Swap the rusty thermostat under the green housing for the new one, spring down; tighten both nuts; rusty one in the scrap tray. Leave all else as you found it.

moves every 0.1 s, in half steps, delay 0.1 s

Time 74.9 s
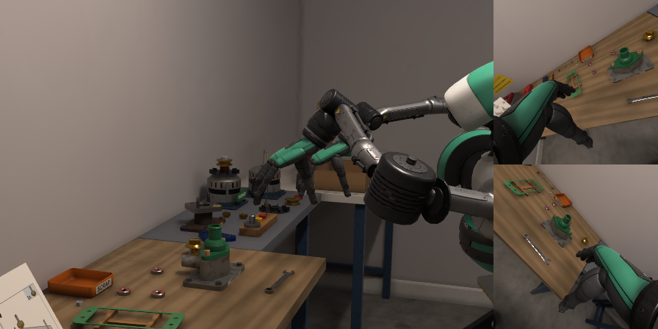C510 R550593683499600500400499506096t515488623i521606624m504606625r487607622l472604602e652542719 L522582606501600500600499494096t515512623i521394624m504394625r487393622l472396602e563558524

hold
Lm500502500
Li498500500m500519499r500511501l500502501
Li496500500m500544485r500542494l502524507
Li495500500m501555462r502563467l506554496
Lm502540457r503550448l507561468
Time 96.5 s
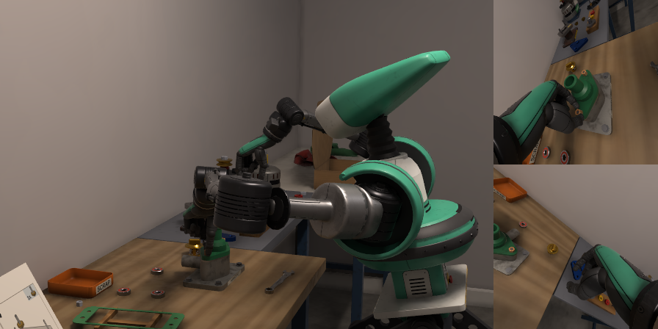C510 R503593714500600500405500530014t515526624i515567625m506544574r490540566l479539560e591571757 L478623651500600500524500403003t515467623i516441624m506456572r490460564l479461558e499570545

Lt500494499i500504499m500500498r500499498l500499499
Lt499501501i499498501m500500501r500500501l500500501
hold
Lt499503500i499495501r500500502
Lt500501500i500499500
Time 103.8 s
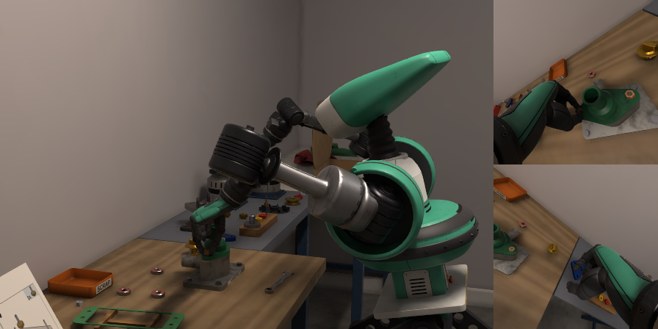C510 R503593714500600500405500530014t515526624i515567625m506544574r490540566l479539560e591571757 L478623650500600501600500501001t515464624i516441625m507456564r490458557l479459552e497551565

L500500498498384500500t501488496m500499499r499499499l500499499e496502602
L500502498498400500500t501493498i501505499m500500499r500499499e502504587
L500502500498430500500t500499500i500501500m500501500r500500501l500500501e508494560
L500500498498482500500t500501500i500499500m500501501r500501501l500501501e511482521
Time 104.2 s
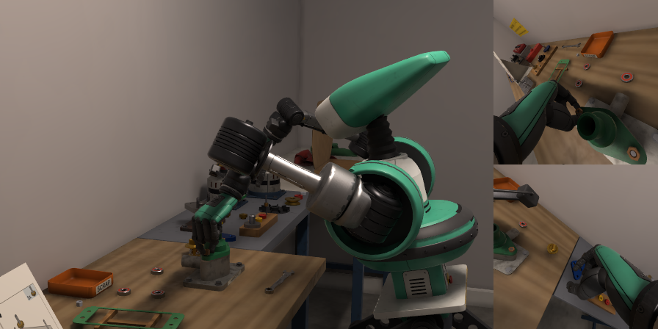C510 R503593714500600500405500530014t515526624i515567625m506544574r490540566l479539560e591572757 L478623650499600500572500569002t514465624i516441625m507455563r490458556l478458551e496550585

L500500498499548498500t501501500i500498500m500500501
L500500498499596498500t501501500i500498500
L500498498500612500500
L502498500500616502500i500501500
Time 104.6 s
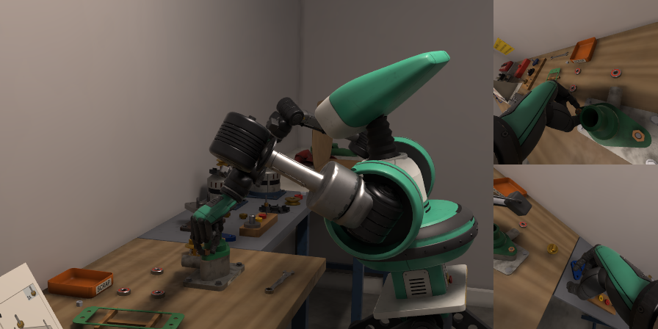C510 R503593714500600500405500530014t515526624i515567625m506544574r490540566l479539560e591572757 L478623650501600500593499537005t515467625i516439625m507456564r490459557l478459552e497548581

L502498500500616502500e508518389
L500498500500614500500
L500498498500612500500e517534403
L500500498500608500500
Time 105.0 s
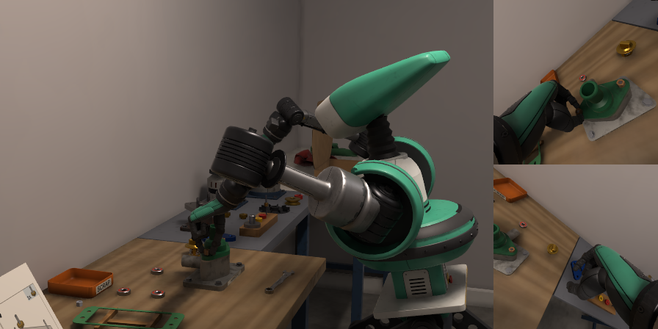C510 R503593714500600500405500530014t515526624i515567625m506544574r490540566l479539560e591571757 L478623650500600500590499456005t515468625i516440625m507456564r490459557l478459552e499551559

L500498500500596500500
L500500500500586500500i500501499
L500498502502572500500i500502499
L498498500502552500500e498520491
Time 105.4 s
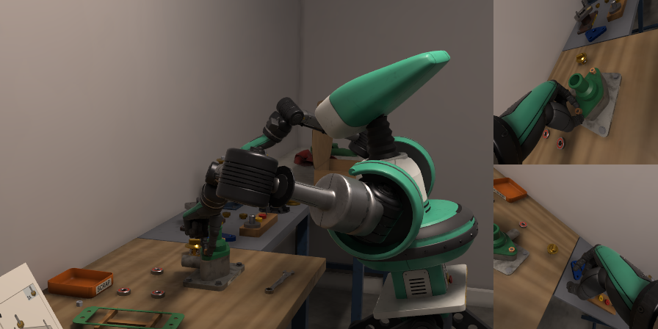C510 R503593714500600500405500530014t515526624i515567625m506544574r490540566l479539560e591571757 L478623650500600499542499409006t515468625i516439625m507456564r490459557l478459552e501559547

L498498500502532499500
hold
L500500500500504500500
hold
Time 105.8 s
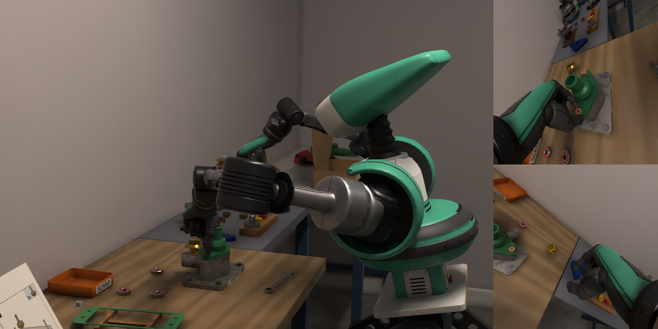C510 R503593714500600500405500530014t515526624i515567625m506544574r490540566l479539560e591571757 L478623651500600500524500403005t515468625i516440625m507456564r490459557l478459552e501562545

hold
L502500499500486500500
L502500499500470500500
L500500500500450500500
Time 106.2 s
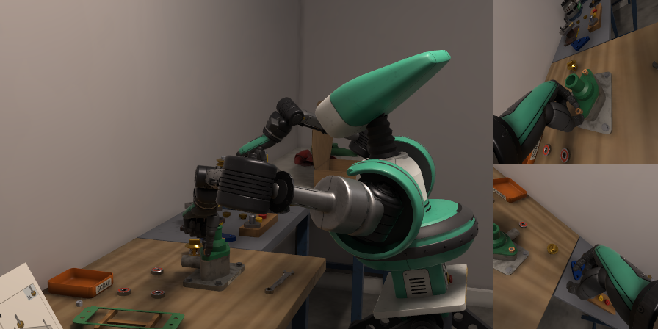C510 R503593714500600500405500530014t515526624i515567625m506544574r490540566l479539560e591571757 L478623650500600500530500405005t515468625i516440625m507456564r490459557l478459552e501561545

L500500500500434500500e504464519
L500498500500426500500
L500498500502426500500t500496500i499498501m499501510r500501509l501502508
L500498500502440500500t501494499i500502500r500501508l501502507
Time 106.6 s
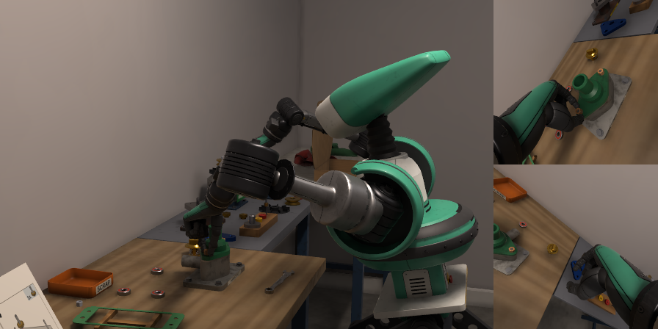C510 R503593714500600500405500530014t515526624i515567625m506544574r490540566l479539560e591571757 L478623650500600499570500428005t515468625i516439625m507456565r490459558l478459552e501555549

L502500500502452500500t501490497i501507498m500500505r500500504l501500504e495478536
L500500500500442498500t501487495i501512496m500500497r500500497l501499498
L500498500500424498500m500500497r500500497
L500498502500414500500t502488496i502510497m500500497r500500497l501500498e490474584
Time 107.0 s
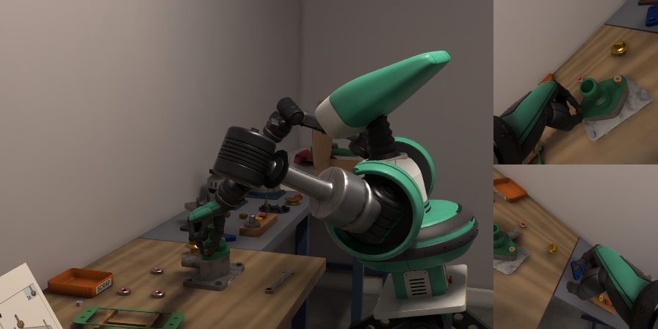C510 R503593713500600500405500530014t515526624i515567625m506544574r490540566l479539560e591572757 L478623650500600500593500464000t515464624i516441625m506457571r490460562l479460557e500551557

L500498502500412500500m500500497r500500497l500500498
L500498500500410500500t502487496m500500497l500500498e497482588
L500500500500410498500t503487496i501509497m500500497r500499497l500500498
L500500500500410500500
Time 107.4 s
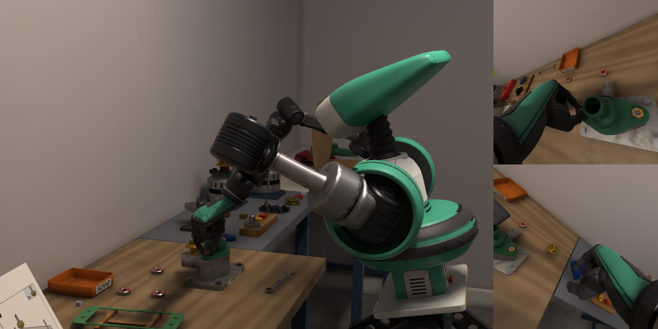C510 R503593714500600500405500530014t515526624i515567625m506544574r490540566l479539560e591571757 L478623650500600500598500520001t514465624i517442625m506457568r490460560l479460554e498547574

L500500500500414500500t502490497i500506498m500500498l500500499e498510567
L500500500500434498500t501497499i501502499m500500501r500501500
L500500500500464498500t500501500i500499500r500501501l500500501
L500500500500524498500t500501500i500499500
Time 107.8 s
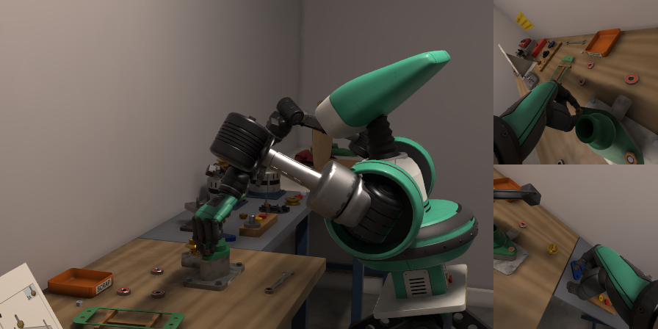C510 R503593714500600500405500530014t515526624i515567625m506544574r490540566l479539560e591571757 L478623650500600500568500573002t514465624i517441625m506456566r490460558l479460553e497549588

L500500500500580500500t501502500i500498500r500500501e502486441
L500498498500610500500
L500498498500616500500e506498401
L500498500500616500500
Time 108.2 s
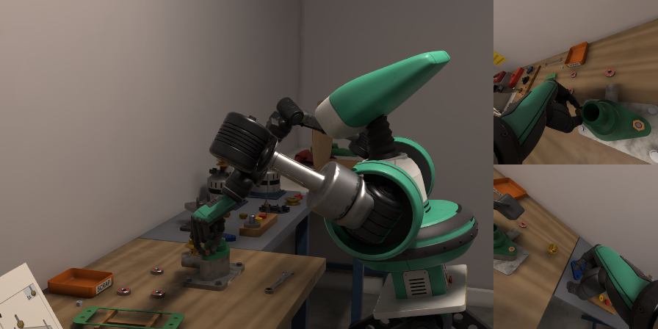C510 R503593714500600500405500530014t515526624i515567625m506544574r490540566l479539560e591572757 L478623650500600500597500525006t514468624i517439625m506456567r490460559l478460554e497547578

L502500500500614500500i500501500e510524389
L502500499500612500500
L500498500500610502500t500501500i499500500m500500502r500500502l500500502e516536409
L498498500500600500500
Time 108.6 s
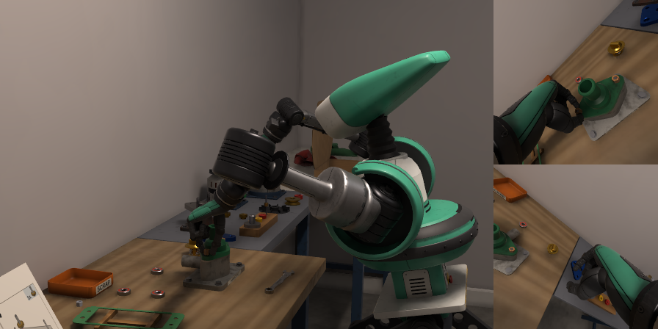C510 R503593714500600500405500530014t515526624i515567625m506544574r490540566l479539560e591571757 L478623650501600499584499446006t514468624i517439625m506456567r490460559l478460554e500552556

L500500500500590500500i499500500m500500502r500500502
L500500500502580500500t501497500i499498500m500500506r500500505l501501504
L498500500502560499500t501498500i500501500
L498498500502532499500t501494499i501505499m500500502r500500502l501500501e499510496
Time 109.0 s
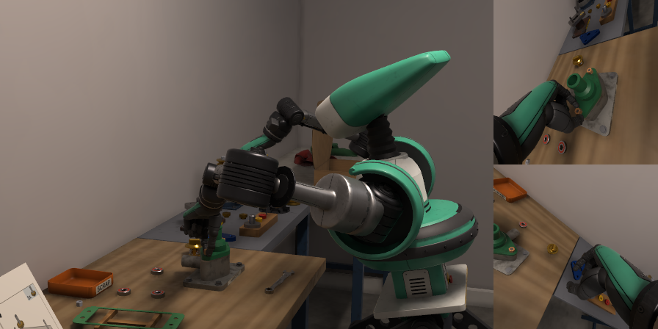C510 R503593714500600500405500530014t515526624i515567625m506544574r490540566l479539560e591571757 L478623651499600499536500407006t515467624i515437625m507457572r491460564l479461558e501559546

L500498500502484499500t501490497i501511497m500500497r500500497l500500498
L502498500500442500500t500500501i500499501m500500501r500500501l500500501
L502498500500418500500t500498500i500501500m500500501r500500501l500500501
L500498500500408500500t501493498i501506498m500500499r499499499l500499499
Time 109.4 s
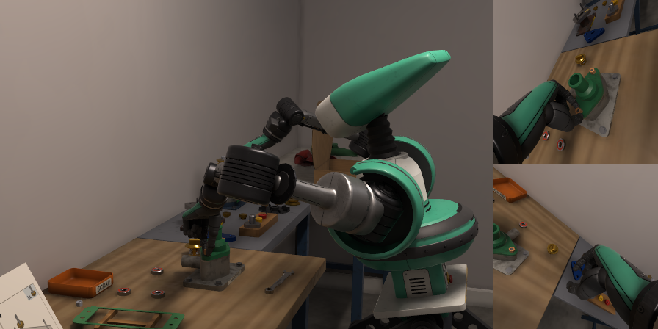C510 R503593714500600500405500530014t515526624i515567625m506544574r490540566l479539560e591571757 L478623650500600499553499415003t515466624i516439625m507457573r491460565l479461559e502557547

L500500500502400500500t502488496i502511496m500500497r500500497l501500497
L500500502502394500500t502489496m500500497r500500497l501500497
L500498502502388500500t501489496i501511496m500500497r500500497l501499498e486468601
L500498500500386500500t502488496m500500497r500500497l500500498
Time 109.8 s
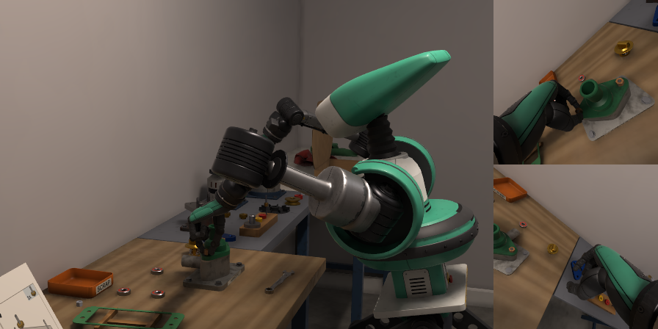C510 R503593713500600500405500530014t515526624i515567625m506544574r490540566l479539560e591571757 L478623650501600501596499472001t515465624i517441625m507457570r490460562l479461556e499551558

L500500500498384500500i501510497m500500497r500500497l500500498e494482612
L500500500498384500500m500500497r500500497l500500498
L500500500500390500500t501491497i501507498e498506592
L500500500500418500500t500497499i500502499m500500501r500500501l500500501
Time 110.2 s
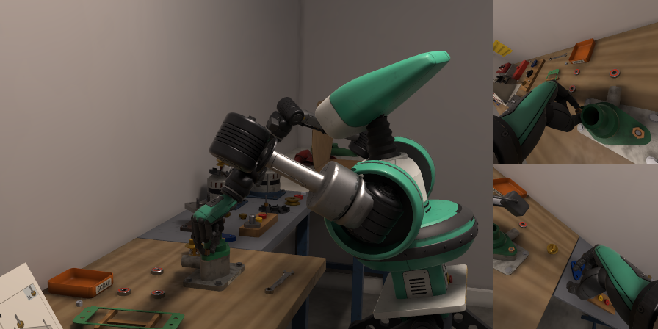C510 R503593714500600500405500530014t515526624i515567625m506544574r490540566l479539560e591571757 L478623650500600501585500553001t515465624i516441625m507456566r490460558l479460553e497548580

L500500498498456500500t500501500i500499500
L500500498498522500500i500499500
L500500500498580500500t501500500i500499500e501488445
L500498498498610500500
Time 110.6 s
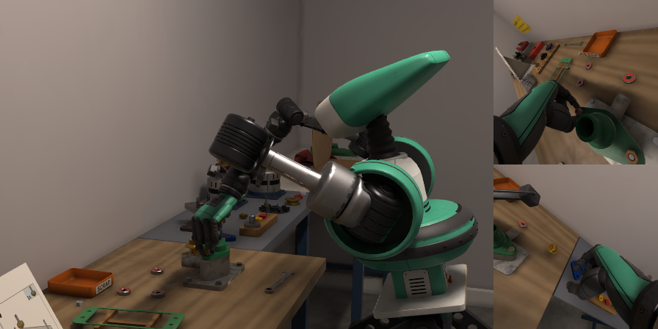C510 R503593714500600500405500530014t515526624i515567625m506544574r490540566l479539560e591571757 L478623650500600500573500568004t514467624i516440625m507457568r491460560l479460554e497549587

L500498498498616500500e505498396
L500498500500616500500i500501500
L500498500500614500500i500501500e511524387
L500500498500612500500
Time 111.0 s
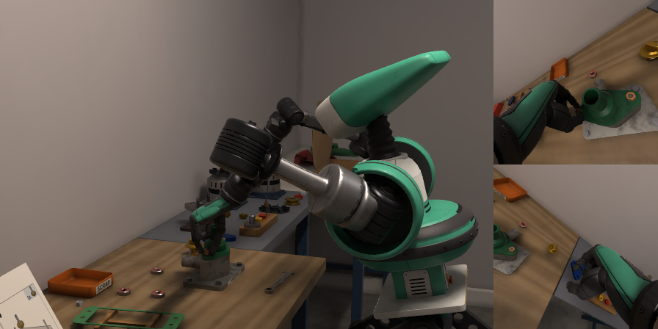C510 R503593714500600500405500530014t515526624i515567625m506544574r490540566l479539560e591571757 L478623651500600500599500483005t515467624i516439625m507456568r491460560l479460555e498549567

L500500498500610500500e517536414
L500500500500602500500
L500498502500590500500
L500498500502580500500t500501500i500498500m499500507r500500506l500501505
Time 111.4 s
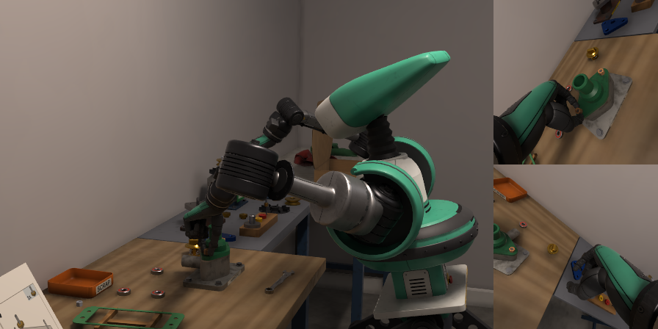C510 R503593714500600500405500530014t515526624i515567625m506544574r490540566l479539560e591572757 L478623650500600499560499420004t515467624i516439625m507456568r491460560l479460555e501556549

L500498500502560499500t500496499i500503499m499500506
L498498500502532499500t500491498i501508498m500500502r499499502l500500501e499510496
L500498500500484500500t501487496i502512496m500500497r500500497l501499497
L500500500500442500500r500500497
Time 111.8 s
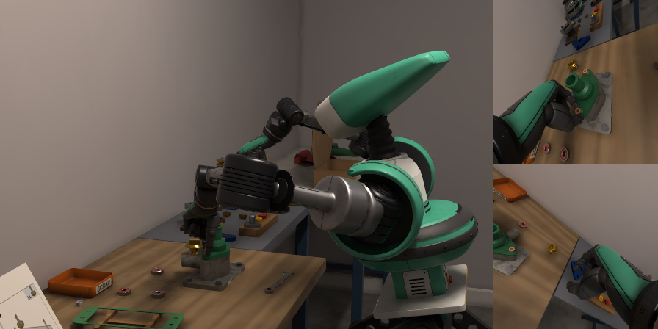C510 R503593713500600500405500530014t515526624i515567625m506544574r490540566l479539560e591571757 L478623650500600500530500404002t515465624i516440625m506457572r490460564l478461558e501561546

L502500500502418500500m500500497r500500497l501499498e500474518
L502498500502408500500i501510497m500500497r500500497l500499498
L500498500502402500500m500500497l500500498
L500498502500394500500m500500497r500500497l500500498e484464585
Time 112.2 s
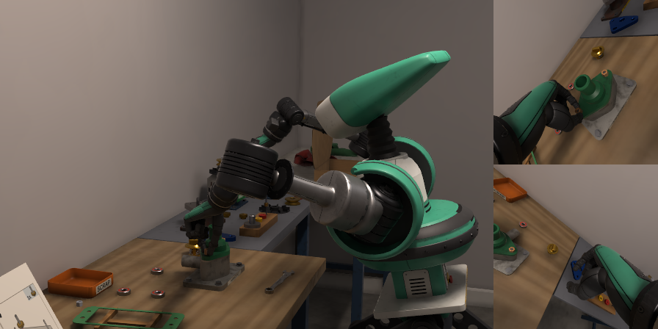C510 R503593713500600500405500530014t515526624i515567625m506544574r490540566l479539560e591571757 L478623650500600500578500438001t515464623i516440625m506457568r490460560l479460554e501555550

L500498502500388500500e487460606
L500500500500384500500m500500497r500499498l500499498
L500500500500384500500e492486611
L500500500500384500500
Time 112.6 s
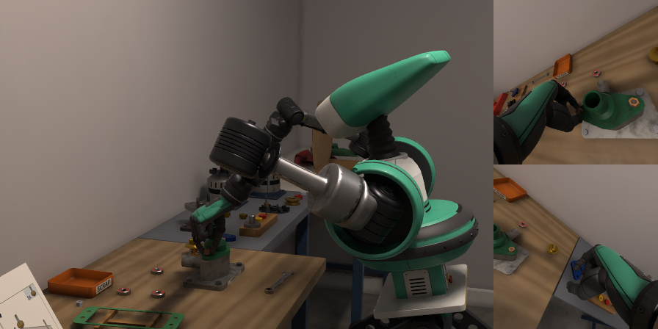C510 R503593714500600500405500530014t515526624i515567625m506544574r490540566l479539560e591571757 L478623650500600501599500514001t515465624i516441624m506456565r490459558l478459552e498549569

L500500500500390500500t501491498i501507498m500499499e499506590
L500500498499418498500t500497499i500502499m500499500
L500500498499458498500t501500500i500499500m500500501
L500500500498522500500t501501500i500498500
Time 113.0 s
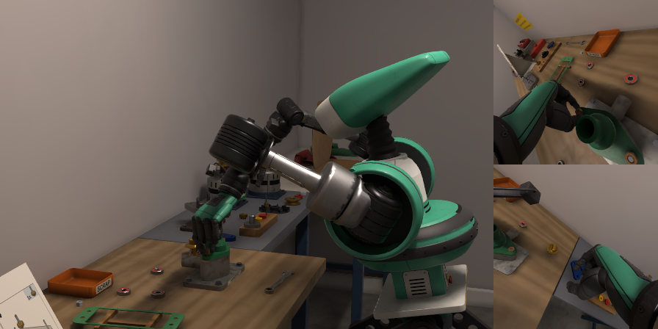C510 R503593714500600500405500530014t515526624i515567625m506544574r490540566l479539560e591572757 L478623650500600500569500573003t515466624i516441624m506456564r491459557l478459552e497550587

L500500500500580500500i500499500e501488445
L500498498500608500500
L502498499498614500500e504498398
L502502499498616500500i500501500
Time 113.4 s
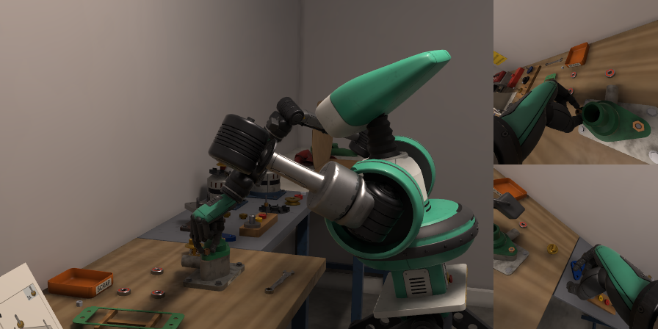C510 R503593714500600500405500530014t515526624i515567625m506544574r490540566l479539560e591571757 L478623650500600500597500525005t516467624i516440625m506456565r491459557l478459552e497548578

L500500500500616500500t499499499e513524388
L500498500500614500500
L502498499500610500500e517536414
L500498498500602500500
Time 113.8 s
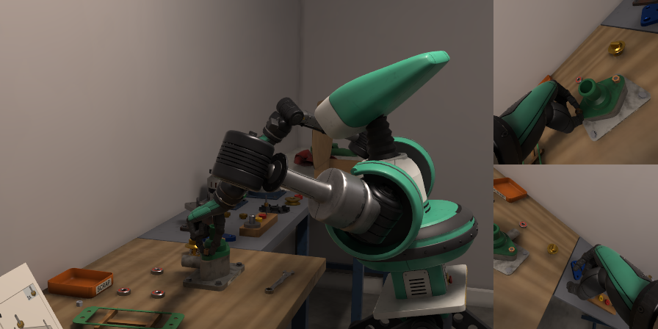C510 R503593714500600500405500530014t515526624i515567625m506544574r490540566l479539560e591572757 L478623650501600499584499446004t515467623i516440625m506456565r491459557l478459552e499553556

L500498500502592500500
L500500502502580500500
L500500500502560500500i500503499e499522487
L500498500502540499500
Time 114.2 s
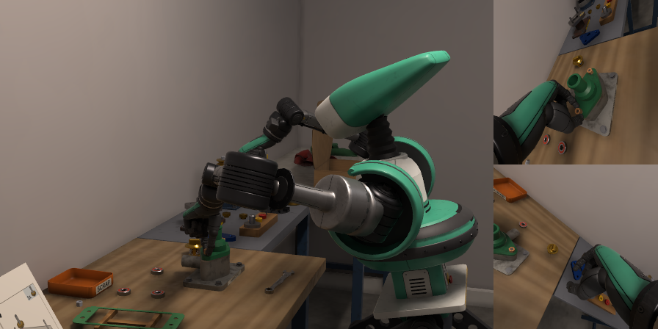C510 R503593714500600500405500530014t515526624i515567625m506544574r490540566l479539560e591571757 L478623651500600499541499409005t515467623i516439625m507456565r491459557l478459552e501560546

L500498500
L500500500500506500500t500500501
hold
L500500500
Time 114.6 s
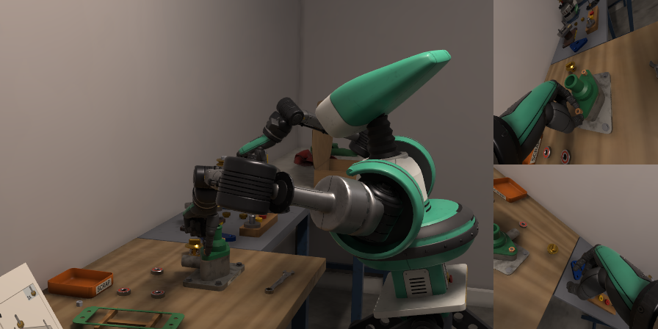C510 R503593714500600500405500530014t515526624i515567625m506544574r490540566l479539560e591571757 L478623651500600500523500403004t515467624i516440624m507456565r491459557l478459552e501562545

Lt500497500i499497501m500500509r500501509l501502508
Lt501496499i500501500
L500500500500488500500t501492498i501506499m500500505r499500505l500501504
L500500500500460500500t501488496i502511496m500500497r499500497l500499498
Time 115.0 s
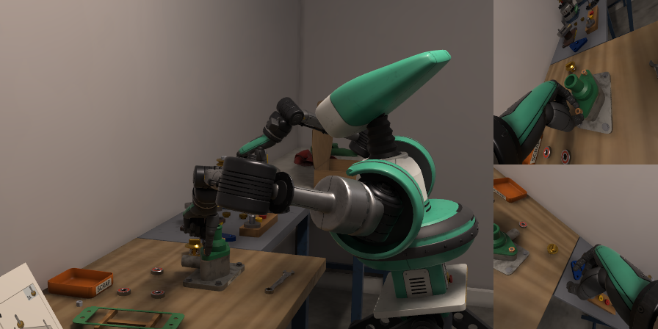C510 R503593714500600500405500530014t515526624i515567625m506544574r490540566l479539560e591571757 L478623650500600500524500403003t515466624i516439625m507457573r491460565l479461559e501562545

L502498500500432500500m500500497r500500497l501500497
L502498500500418500500t501488496i501510497m500500497r500500497l501499498
L500498500502408500500m500500497r500500497l500499498
L500498500502400500500t502489497l500500498
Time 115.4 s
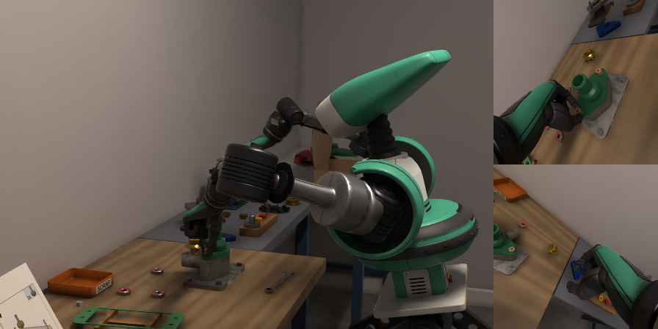C510 R503593714500600500405500530014t515526624i515567625m506544574r490540566l479539560e591571757 L478623650501600499567499426001t514464624i516441625m507456569r490460562l479460556e501557548

L500500500502392500500m500500497r500499497l500500498e484466585
L500500500500388500500
L500500500500386500500m500500497r500499498l500499498e489472613
L500500500500384500500
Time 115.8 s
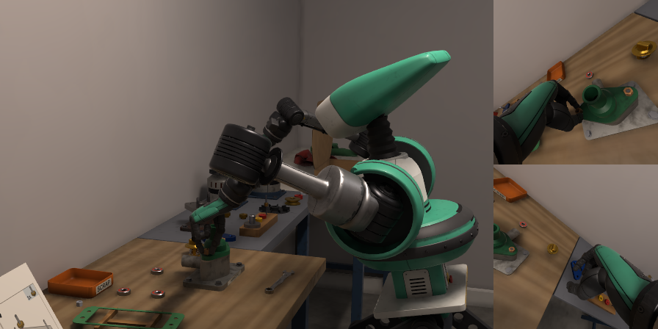C510 R503593714500600500405500530014t515526624i515567625m506544574r490540566l479539560e591571757 L478623650500600501600500495001t515465624i516441625m507456566r490459558l479460553e498551563

L500500500498384500500e496496608
L500502500499392498500t501491497i501506498m500499499r500499499
L500500500499420498500t500497499i500502499m500500501r500499500e502506560
Lt500501500i500499500r500500501l500500501e510488533
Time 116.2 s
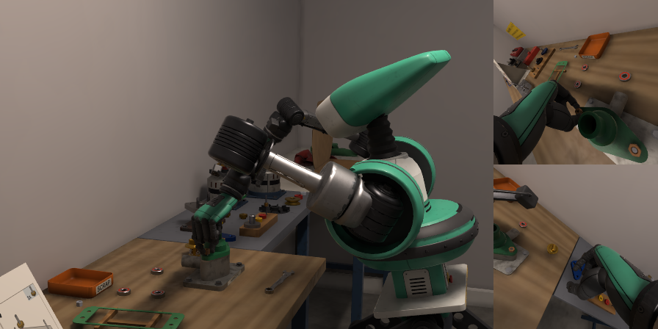C510 R503593714500600500405500530014t515526624i515567625m506544574r490540566l479539560e591571757 L478623650500600501574500567002t514465624i516441625m507456564r490459557l478459552e496550584

L500500498498528500500t501501500i500499500e513472489
L500500498500584500500t501502500i500498500
L502498499500610500500
L502498499498614500500
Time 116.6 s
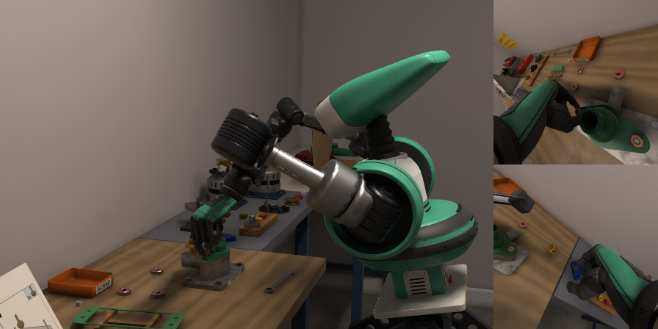C510 R503593714500600500405500530014t515526624i515567625m506544574r490540566l479539560e591571757 L478623650500600500591499543005t515468624i516439625m507456565r490459558l478459553e498546583

L500498500498616501500t500501500m500500502r500500502l500500501
L500500500500616500500e509530385
L500500498500612500500m500500502r500501502
L500498498500608500500m500501503r500500502l500500502e517534414
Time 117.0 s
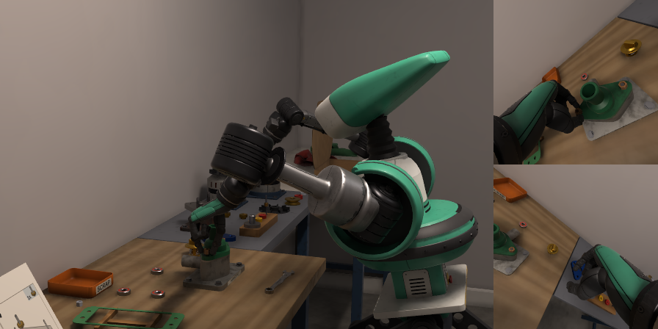C510 R503593714500600500405500530014t515526624i515567625m506544574r490540566l479539560e591571757 L478623650501600499592499461006t515468624i516438625m507456567r490459560l478459554e499550561

L500498500500598500500i499499500m499500505r500500503
L498498501502588500500t500501500m499500505r500500503
L498500500502578500500t500497500i500502500m499499505r500501504l501502504
L498500500502560499500t500496500i500503500l501502504
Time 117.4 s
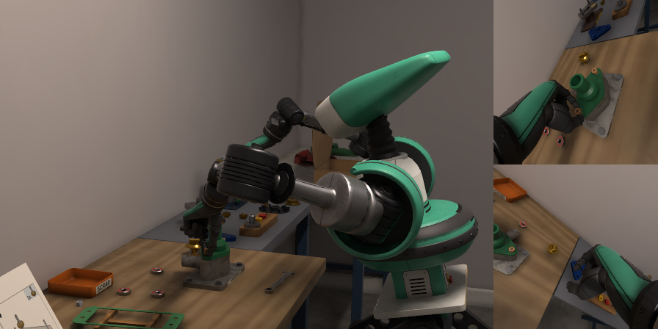C510 R503593714500600500405500530014t515526624i515567625m506544574r490540566l479539560e591571757 L478623651500600499546499411007t515469624i515437625m506457572r490460563l478459556e501557547

Li500503500
L500498500500478500500t501500500i500501500e505480505
L500498500500438500500t501495499i501504499m500500499
L502498500500418500500t501491497i501509497m500500497r500500497l500500498e499472522
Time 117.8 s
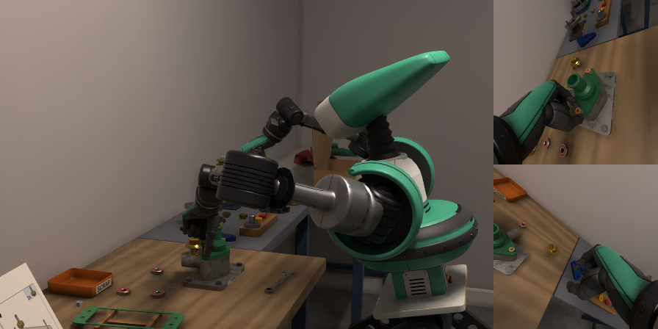C510 R503593713500600500405500530014t515526624i515567625m506544574r490540566l479539560e591572757 L478623650500600500535500406004t515466624i515439625m506456574r490460566l479461559e501559546

L502498500502408500500t502488496i502511496l501500497
L502500500502400500500m500500497r500500497e487468563
L501498502502392500500t503488497i502511497m500500497r500500497l501499497
L500498502500388500500m500500497r500500497e485466603
